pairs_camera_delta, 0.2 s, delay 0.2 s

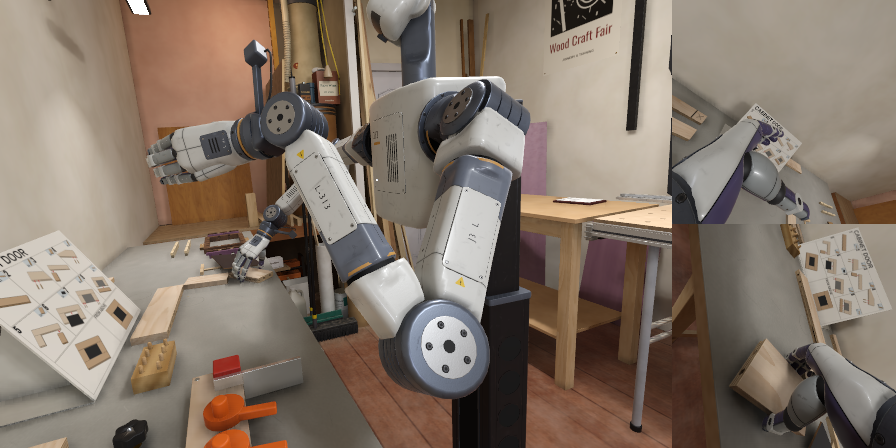R -304 177 1219, -23 92 33, -49 19 -85, 81, tips 15 0 125, 21 97 126, 3 95 124, -13 94 122, -27 92 108. L -242 -128 572, -50 -8 86, 84 -30 45, 96, tips 15 12 123, 21 -106 124, 4 -106 125, -13 -107 122, -28 -104 102. Base. Camera 386, -8 -98 -18

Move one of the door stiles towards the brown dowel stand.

R: position x=+2 y=+0 z=+1 rotation rx=+0.3 ry=+0.1 rz=-0.3 grip=+15 thumb thumb_x=+0 thumb_y=-10 thumb_z=-1 index index_x=+0 index_y=+6 index_z=-1 middle middle_x=+0 middle_y=+10 middle_z=+0 ring ring_x=+0 ring_y=+11 ring_z=+0 little little_x=-1 little_y=+11 little_z=-5 | L: position x=+1 y=-1 z=+0 rotation rx=+0.0 ry=+0.0 rz=+0.1 | base forward=+0 left=+0 turn_left=+0.0
